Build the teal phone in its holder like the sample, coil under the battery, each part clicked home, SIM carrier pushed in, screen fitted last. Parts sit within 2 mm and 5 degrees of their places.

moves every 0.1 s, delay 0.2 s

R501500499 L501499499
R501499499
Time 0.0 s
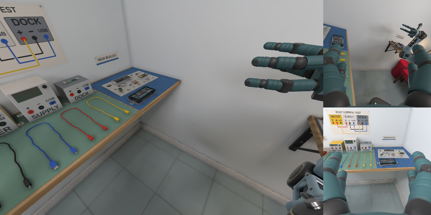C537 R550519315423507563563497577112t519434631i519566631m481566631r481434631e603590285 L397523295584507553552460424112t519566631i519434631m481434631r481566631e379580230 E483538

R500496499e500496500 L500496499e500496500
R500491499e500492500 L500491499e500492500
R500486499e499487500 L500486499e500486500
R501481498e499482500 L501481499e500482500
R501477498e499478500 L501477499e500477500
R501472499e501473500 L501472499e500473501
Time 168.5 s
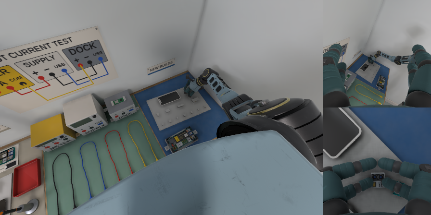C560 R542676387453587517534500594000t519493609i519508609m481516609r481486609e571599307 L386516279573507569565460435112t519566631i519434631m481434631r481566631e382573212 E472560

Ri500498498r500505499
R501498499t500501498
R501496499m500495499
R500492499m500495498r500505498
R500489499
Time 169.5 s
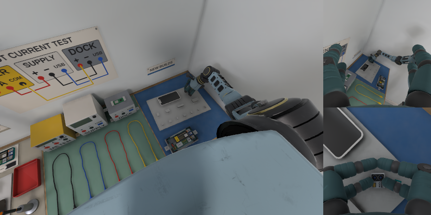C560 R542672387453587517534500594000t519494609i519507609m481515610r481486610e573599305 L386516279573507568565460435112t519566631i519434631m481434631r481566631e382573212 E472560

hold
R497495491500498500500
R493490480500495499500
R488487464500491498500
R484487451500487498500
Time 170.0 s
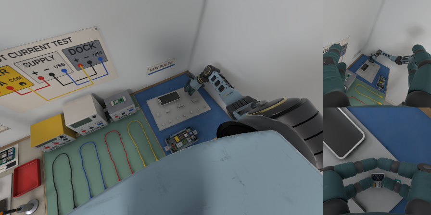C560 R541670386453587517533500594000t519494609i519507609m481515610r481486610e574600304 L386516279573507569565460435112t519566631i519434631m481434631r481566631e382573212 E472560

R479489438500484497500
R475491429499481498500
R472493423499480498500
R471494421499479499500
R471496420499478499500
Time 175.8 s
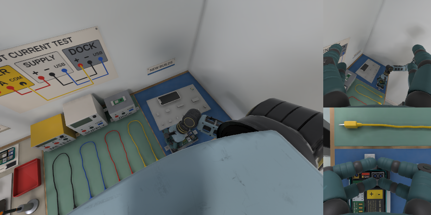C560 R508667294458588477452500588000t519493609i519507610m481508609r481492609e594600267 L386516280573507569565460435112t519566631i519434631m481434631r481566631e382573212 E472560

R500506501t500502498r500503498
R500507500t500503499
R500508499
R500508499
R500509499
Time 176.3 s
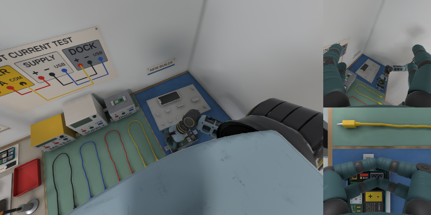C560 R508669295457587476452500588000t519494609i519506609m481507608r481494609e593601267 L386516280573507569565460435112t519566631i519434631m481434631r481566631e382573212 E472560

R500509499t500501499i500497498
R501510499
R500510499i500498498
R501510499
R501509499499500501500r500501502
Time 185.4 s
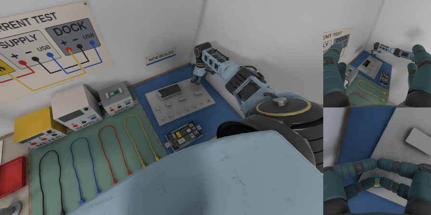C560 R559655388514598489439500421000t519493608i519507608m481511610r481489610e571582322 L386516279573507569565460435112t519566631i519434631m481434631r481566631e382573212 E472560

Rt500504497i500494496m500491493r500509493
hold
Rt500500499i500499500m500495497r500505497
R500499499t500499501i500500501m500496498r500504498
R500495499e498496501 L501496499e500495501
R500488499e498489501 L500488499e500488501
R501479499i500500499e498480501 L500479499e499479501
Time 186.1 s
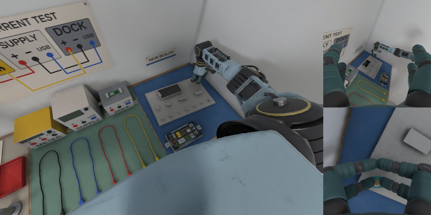C560 R559653388514598489439500421000t519493608i519506608m481511610r481489610e572582322 L386516279573507569565460435112t519566631i519434631m481434631r481566631e382573212 E472560

R501471499t500501499i500498498m500495496r500505496e499474501 L501471498e499472501
R501466499t500503497i500495496m500492494r500508494e500471501 L501467498e498468502
R500468499t500504497i500494495m500490493r500509493e500472501 L501468498e499470502
R500472498t500501499i500499499m500495496r500505496e499474501 L501472499e499473501
R501475498t500500501i500501500m500496497r500504497e498475501 L501475499e500475501
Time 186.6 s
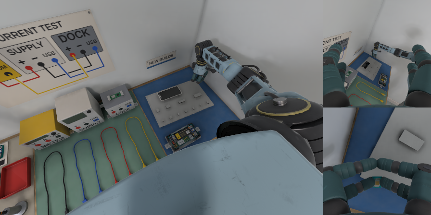C560 R559652388514598489439500421000t519493608i519506608m481511610r481489610e572581322 L386515279573507568565460435112t519566631i519434631m481434631r481566631e381572212 E472560

R501474499e498474501 L501474499e500474501
R501474499e497474501 L501474498e500474501
R500475499e497474501 L501475498e500475500
R501479498t500501498i500497498m500494496r500506496e495476501 L501479498e502478500
Rt500503497i500494496m500491494r500509494e495482501 Le502485500
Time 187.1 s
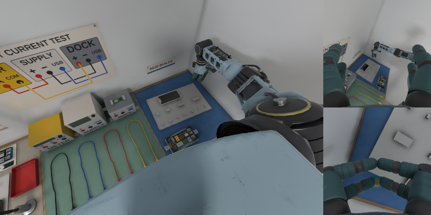C560 R559651388514598489439500421000t519493609i519507608m481511610r481489610e573581322 L386514279573507568565460435112t519566631i519434631m481434631r481566631e381572212 E472560

Ri500495497
R500498499t500500501i500500501m500496497r500504497
Ri500501501
hold
hold
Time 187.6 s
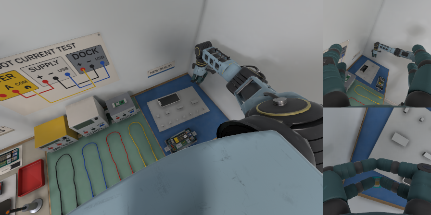C560 R559654388514598489439500421000t519494608i519506607m481511610r481489610e572582322 L386516279573507568565460435112t519566631i519434631m481434631r481566631e382574212 E472560

R499503489500501500500t500500499
R498508479501503500500t500502498i500497498m500494496r500506496
R495510463501504500500t500504496i500494495m500491493r500509493
R494509450501506500500t500504497
R492507436500507501500t500501500i500499500m500495497r500505497
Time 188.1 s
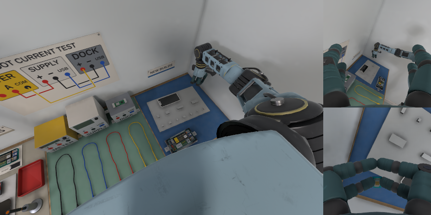C560 R559655384514598490437500422000t519493608i519507608m481511610r481489610e574583320 L386516279573507568565460435112t519566631i519434631m481434631r481566631e382573212 E472560

R491506426500508501500t500499501i500501501m500496498r500504498
R490505420500509501500
R489505418500509501500t500499500 L500499499
R488505417499509501500
R488506417499509502500t500502499i500497498m500494496r500507496
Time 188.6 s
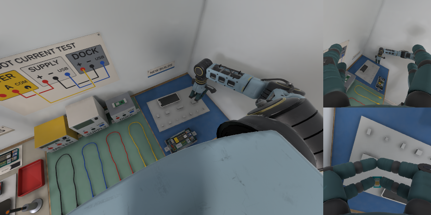C560 R555658357513599491430502429000t519493608i519507608m481511610r481489610e593582307 L386516279573507568565460435112t519566631i519434631m481434631r481566631e382573212 E472560

R488507418499509502500t500504497i500494495m500491493r500509493
R489508418499509502500
R489511418499509501500t500502499i500497498m500492495r500508495
R489513419499510501500t500499501i500501501m500496498r500504497
R489518421499510501500
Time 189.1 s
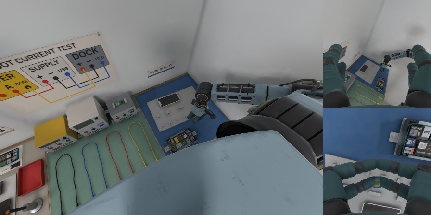C560 R550661324510599490421502439000t519494607i519506607m481511610r481489610e605572299 L386516280573507568565460435112t519566631i519434631m481434631r481566631e382573212 E472560

R490523424499509501500
R491528435499507501500m500496497
R493530448500506501500t500502498i500497498m500493495r500506495
R496528465t500504497i500494496m500491493r500509493
R498524479m500490493
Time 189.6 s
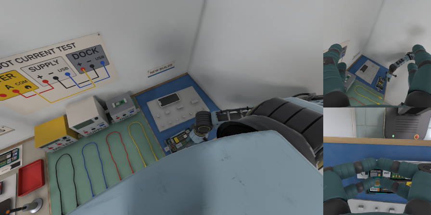C560 R546669295508599488414501448000t519493608i519507608m481511610r481489610e607576292 L386516280573507568565460435112t519566631i519434631m481434631r481566631e382573212 E472560

R499516490t500501500i500499499m500495496r500505497
R500508496t500499501i500501501m500496498r500503498
Rm500496497
Ri500501500
Ri500500499
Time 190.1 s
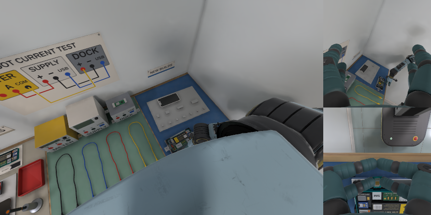C560 R545678286507599488413501451000t519493608i519507608m481511610r481489610e605583285 L386516280573507569565460435112t519566631i519434631m481434631r481566631e382573213 E472560

Rt500502499i500497498m500494496r500506496
Rt500504497i500494495m500491493r500509493
Ri500494496
R501500500t500502499i500497498m500492495r500508495
Rt500499501i500501501m500496498r500504498
R502500500
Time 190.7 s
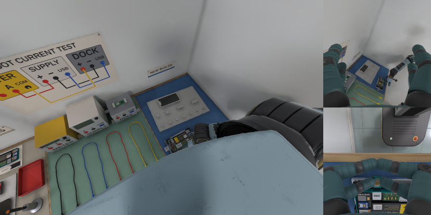C560 R545678286507599488413501451000t519493608i519506607m481511610r481489610e605583285 L386516280573507569565460435112t519566631i519434631m481434631r481566631e382573212 E472560

Rt500499500
hold
Rt500502498i500497498m500494495r500506495
Rt500504497i500494496m500491493r500509493
R500500500500501501500t500504497
R499502501500501503500t500501500i500499500m500495497r500505497
R499502502t500500501i500501501m500496498r500504498
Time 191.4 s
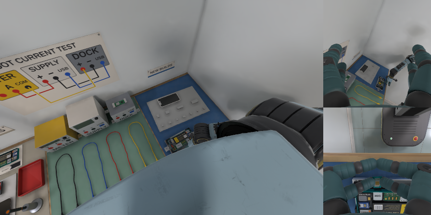C560 R545678286507599488413501451000t519493607i519505607m481511610r481489610e605583285 L386516280573507569565460435112t519566631i519434631m481434631r481566631e382573212 E472560

R499502502t500499501i500502501
R499501502500500501500i500501500m500496497
Ri500500499
Rt500502498i500496497m500493495r500506495
Rt500504497i500494496m500491493r500509493
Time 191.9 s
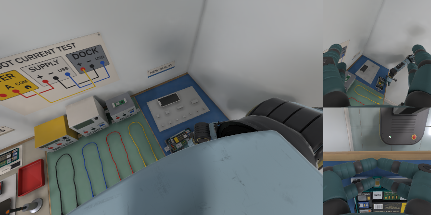C560 R544679287504599488412498452000t519492609i519507608m481511610r481489610e605583285 L386516280573507569565460435112t519566631i519434631m481434631r481566631e381573212 E472560

Rt500504497i500494496
Rt500501500i500499500m500495497r500505497
Rt500500501i500501501m500496498r500504498
hold
Rm500496497
hold
R500500500
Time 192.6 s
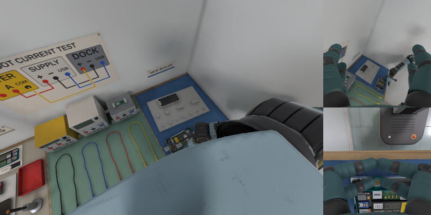C560 R544679287504599488412498452000t519493609i519507608m481511610r481489610e605583286 L386516280573507569565460435112t519566631i519434631m481434631r481566631e381573212 E472560

R500500502
R499500503r500504497
hold
Rt500501499i500498499m500495497r500505497
R500499500t500503497i500495496m500492494r500508494
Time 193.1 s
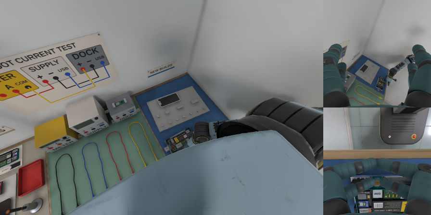C560 R544679288504599488412498452000t519493609i519507608m481511610r481489610e605583286 L386516280573507569565460435112t519566631i519434631m481434631r481566631e381573212 E472560

Ri500496497
Rt500500499i500500499m500496497r500504497
Rt500499500i500501500
hold
R501500500
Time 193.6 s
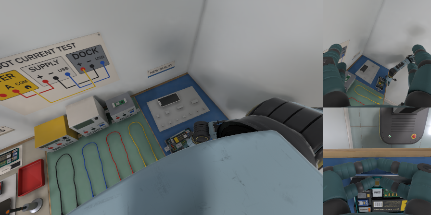C560 R543679288504599488412498452000t519493608i519506607m481511610r481489610e605583286 L386516280573507569565460435112t519566631i519434631m481434631r481566631e382573212 E472560

R500500501t500502499i500497498m500494495r500506495
R499500502t500504497i500494496m500491493r500509493
R498500503t500504498
R499500503t500501500i500499500m500495497r500505497
Rt500499501i500501501m500496498r500504498
hold
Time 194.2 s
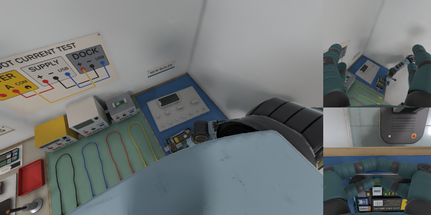C560 R543679289504599488412498452000t519494607i519505607m481511610r481489610e605584286 L386516280573507569565460435112t519566631i519434631m481434631r481566631e381573212 E472560

Rr500504497
hold
Rt500502498i500497498m500494495r500507495
Rt500504497i500494496m500491493r500509493
hold
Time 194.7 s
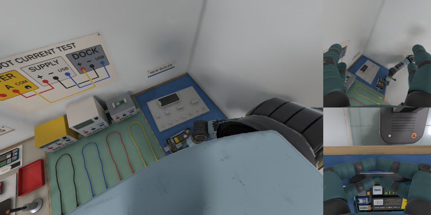C560 R543679289504599488412498452000t519492608i519507608m481511610r481489610e604584286 L386516280573507569565460435112t519566631i519434631m481434631r481566631e382573212 E472560

Rt500501499i500498498m500494495r500506495
Rt500495501i500505501m500499498r500501498
Rt500491502i500510502m500503499r500497499
Rm500504499r500496499
Rm500504500r500496500
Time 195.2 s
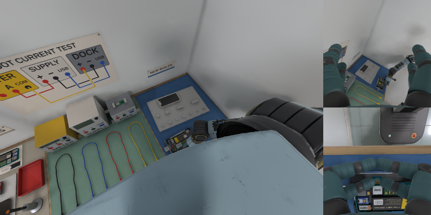C560 R543679289504599488412498452000t519491608i519507607m481512609r481489609e604584286 L386516280573507569565460435112t519566631i519434631m481434631r481566631e382573212 E472560

hold
Rm500501500r500499500
hold
R502500497501500501500
R503500495502500501500
R504500493504500501500
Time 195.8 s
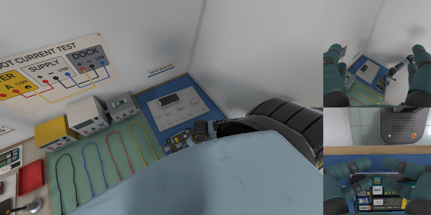C560 R543679289504599488412498452014t519485609i519515609m481515609r481485609e604584286 L386516280573507569565460435112t519566631i519434631m481434631r481566631e382573212 E472560

R504501492505500501500
R504502492504501500500
R504504492504501500500
R503506494
R503507496502500501500
